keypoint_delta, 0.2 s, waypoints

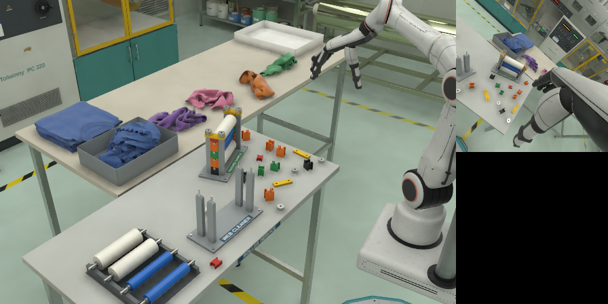R 381 704 1558, 0 100 0, -85 0 53, 136, tips 21 -15 175, 30 148 177, 6 149 178, -18 150 173, -40 147 146. Base. Camera 1103, 0 54 84, 100 0 0

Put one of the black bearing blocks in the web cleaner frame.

R501545500
